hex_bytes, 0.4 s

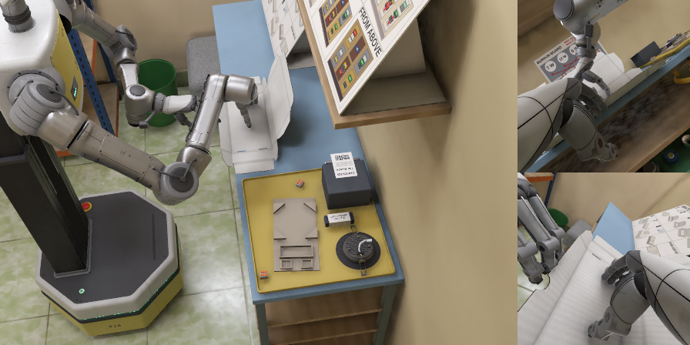R -119 1353 1375, 8 100 2, 1 -2 100, 81, tips 11 2 134, 24 99 135, 6 99 135, -11 99 132. L -256 1375 1352, 61 79 -5, -79 62 6, 62, tips 12 -11 134, 25 -91 135, 6 -87 135, -11 -89 131. Base. Camera 2170, -5 77 64, 100 6 0

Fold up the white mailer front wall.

8008008008008008004347FC8128098057ED8068008008008008008007C16827AD6397F57FF5988008008008008008008007D77F87FB7E87FF800800800
